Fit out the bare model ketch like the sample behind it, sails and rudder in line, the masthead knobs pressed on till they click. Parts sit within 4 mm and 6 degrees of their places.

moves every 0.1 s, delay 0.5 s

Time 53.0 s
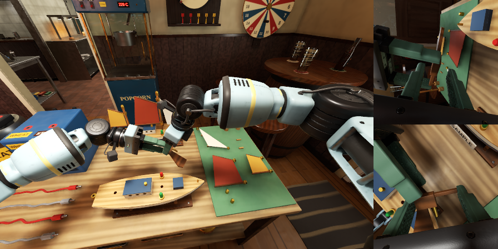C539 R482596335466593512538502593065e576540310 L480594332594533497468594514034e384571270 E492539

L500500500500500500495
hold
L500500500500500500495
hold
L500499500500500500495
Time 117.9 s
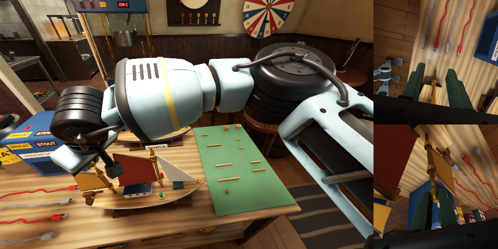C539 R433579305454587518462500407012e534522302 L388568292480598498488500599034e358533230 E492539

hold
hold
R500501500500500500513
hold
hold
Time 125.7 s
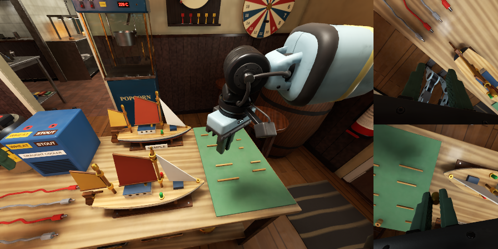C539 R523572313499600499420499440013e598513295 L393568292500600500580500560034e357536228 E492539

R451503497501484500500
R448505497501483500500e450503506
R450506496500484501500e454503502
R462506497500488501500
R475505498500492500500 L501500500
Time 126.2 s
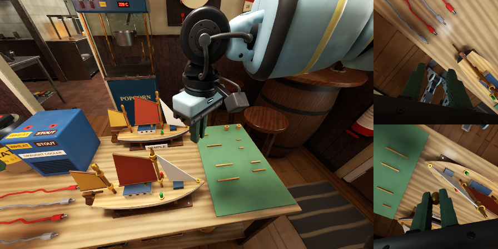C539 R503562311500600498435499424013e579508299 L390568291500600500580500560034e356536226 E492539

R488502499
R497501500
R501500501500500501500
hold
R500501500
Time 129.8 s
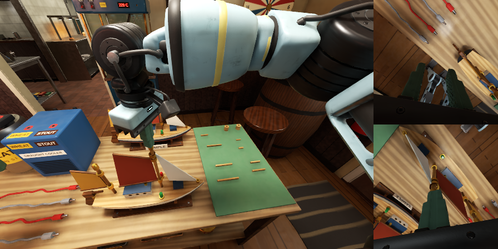C539 R474566310499600500462500408000e551511303 L390568292499600500580500560034e356536227 E492539

R501503500
hold
hold
hold
hold
R500503499
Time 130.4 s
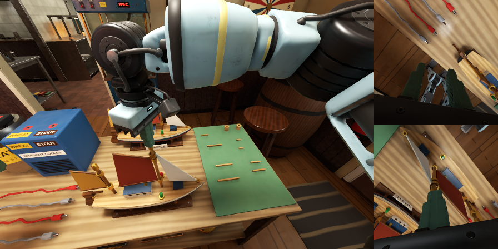C539 R475566310500600500462499407000e551511302 L390568291500600500580501560034e356536226 E492539

R500503498
R501500498
R501496499500500500526
R500491500
R500487500
R500486500
R500488500
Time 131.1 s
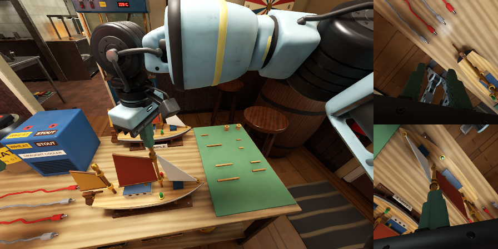C539 R475566309500600499462499407000e551511302 L390568291500600500580501560034e356536226 E492539

R500493500
hold
hold
hold
R508500499
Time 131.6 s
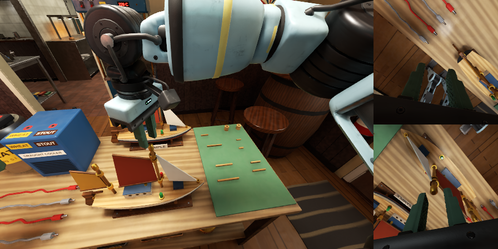C539 R475561309500600499462499407026e552509301 L390568291500600500580501560034e356536226 E492539

R518499497500500500524e519496500
R530497495e528493499
R537497494
R537497494
R533497495
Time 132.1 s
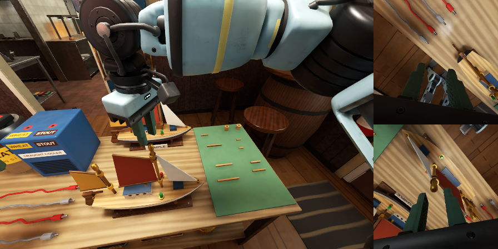C539 R475559309500600499462499407026e551508301 L390568291500600500580501560034e356536226 E492539

R531497495
R532497495e531498494
R536497494e534499492
R537497494e535501491
R530497495
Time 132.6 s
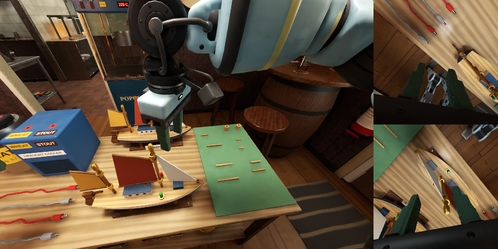C539 R492558306500600500462499407050e567507301 L390568291500600500580500560034e356536226 E492539

R520497497
R509499498
hold
hold
hold
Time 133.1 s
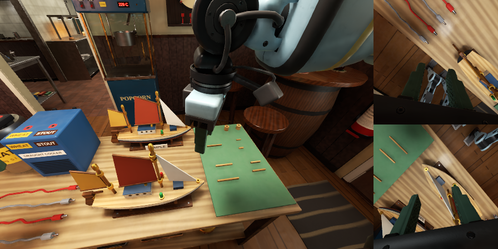C539 R510556303499600500462499408050e585507297 L390568291500600500580501560034e356536226 E492539

hold
hold
hold
hold
hold
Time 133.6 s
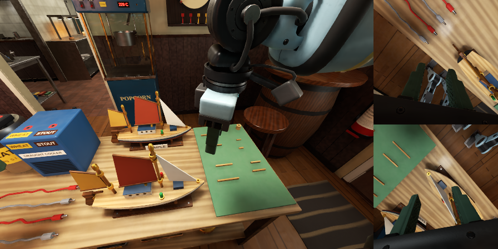C539 R514556302500600499462499407050e590507296 L390568291500600500580501560034e356536226 E492539

hold
hold
hold
hold
hold
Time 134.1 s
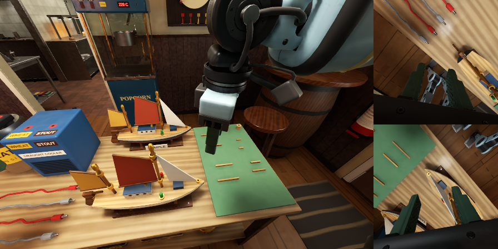C539 R514556302500600499462499407050e590507296 L390568291500600500580501560034e356536226 E492539

done
